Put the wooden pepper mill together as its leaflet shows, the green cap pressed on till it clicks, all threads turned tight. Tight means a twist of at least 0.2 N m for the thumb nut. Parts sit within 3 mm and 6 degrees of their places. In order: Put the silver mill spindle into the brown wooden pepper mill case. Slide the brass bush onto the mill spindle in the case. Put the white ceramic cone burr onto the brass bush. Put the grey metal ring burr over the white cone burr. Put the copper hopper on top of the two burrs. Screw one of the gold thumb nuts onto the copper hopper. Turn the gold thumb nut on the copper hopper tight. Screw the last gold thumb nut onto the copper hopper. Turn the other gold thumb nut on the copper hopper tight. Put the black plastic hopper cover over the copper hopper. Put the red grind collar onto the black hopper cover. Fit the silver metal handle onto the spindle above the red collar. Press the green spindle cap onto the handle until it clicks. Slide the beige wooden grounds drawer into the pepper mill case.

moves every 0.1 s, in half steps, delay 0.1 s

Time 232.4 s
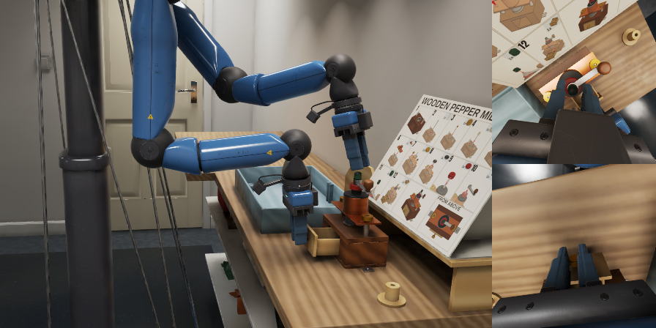C513 R537615545509600502482499598017e450558542 L570569550524595482443499418028e493528607

R547506507499500498500
R545506508
R539504508
R521502506
hold
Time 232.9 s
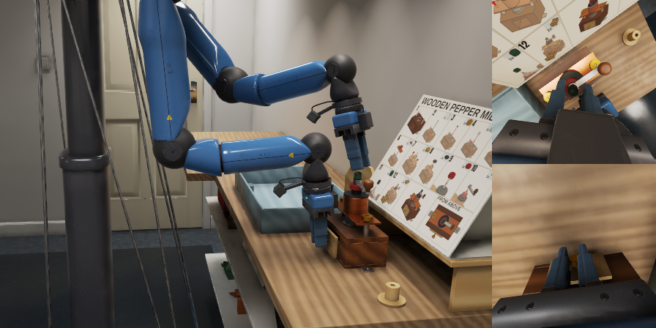C513 R549616547510599502482500598017e462558542 L570570550524595482443499418028e493528607

R500498500
hold
hold
R504498501
R509498501
R509500501
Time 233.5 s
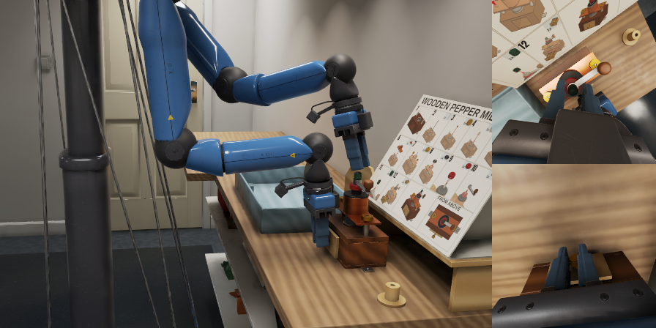C513 R549616547510599502482500598017e463558542 L570570550524595482443499418028e493528607

R504500501500500500500
hold
hold
R502500499500500500500
hold
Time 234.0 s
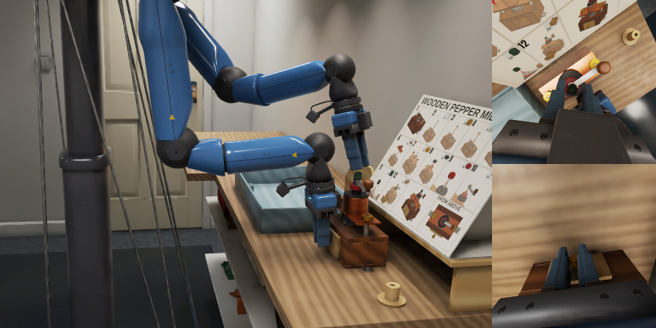C513 R550616547509600502482500598017e464558542 L570569550524595482443499418028e493528607

hold
hold
R503500501500500500517
hold
hold
hold
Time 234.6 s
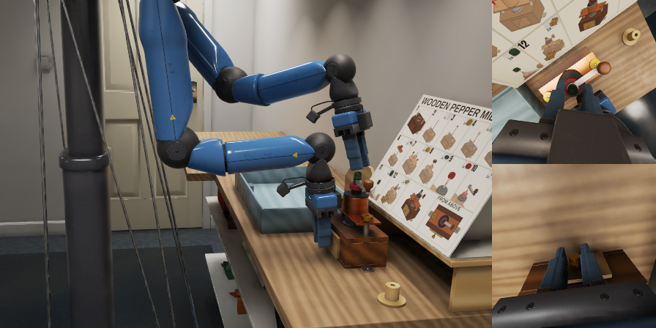C513 R550616547509600502482500598031e465558542 L570570550524595482443499418028e493528607

L501500504
L503498520
R497498499 L506498542
R491482497 L503498566
R482462496 L497494585
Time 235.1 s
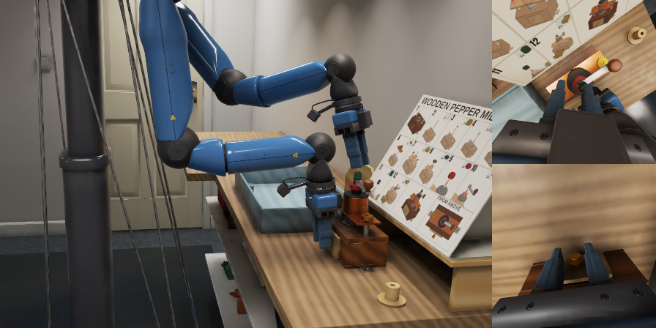C513 R550616547509600502482500598034e465558542 L571569556524595482443499418028e493530610

R470448493 L480488591
R461442486 L462484589
R453442474 L445482575
R448444465 L438480561
R455456467 L448484545
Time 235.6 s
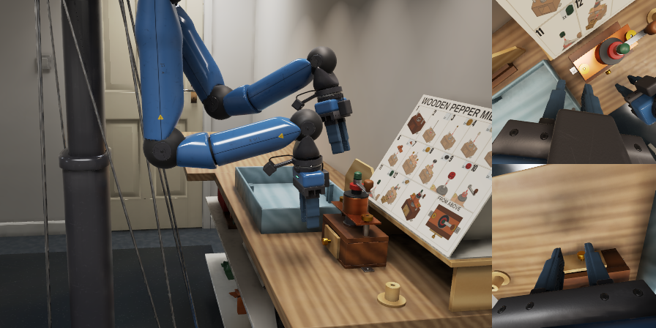C513 R540601542510600502482500598034e457558542 L562565579524595482442499418028e485542623

R466468474 L462490532
R482482485 L478494516
hold
hold
hold
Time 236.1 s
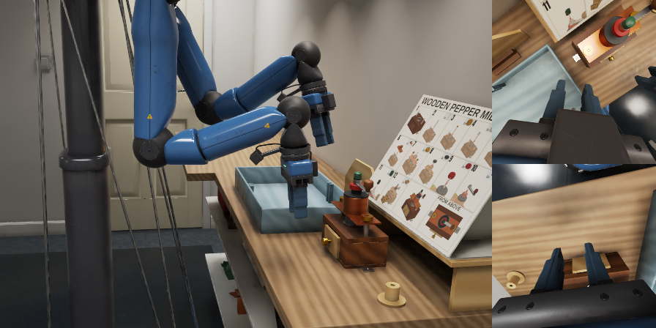C513 R534595538509600502482500598034e451558542 L555563585524595482443499418028e478546628

L500500500
R498498501
hold
hold
hold
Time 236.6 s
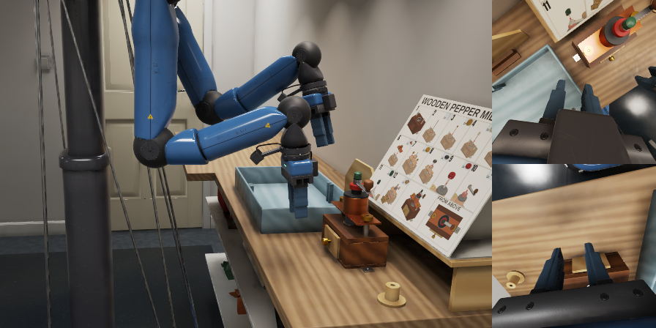C513 R534595538509600502482500598034e451558542 L555563585524595482443499418028e479546628

hold
hold
hold
hold
hold
hold
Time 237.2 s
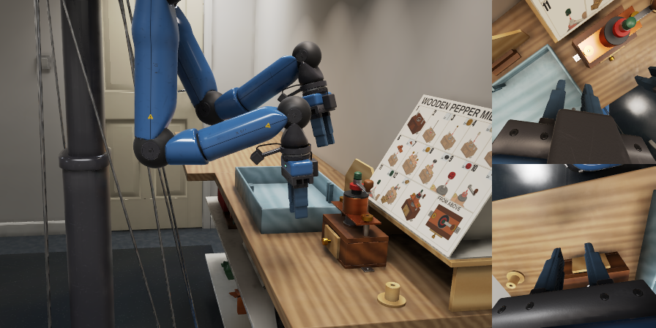C513 R534595538509600502482500598034e451558542 L555563585524595482443499418028e479546628

hold
hold
hold
hold
hold
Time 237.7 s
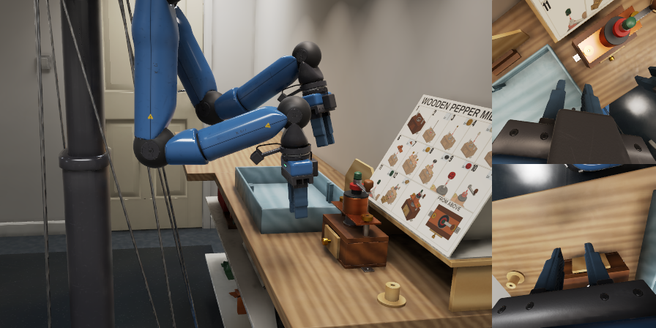C513 R534595538509600502482500598034e451558542 L555563585524595482443499418028e479546628

done
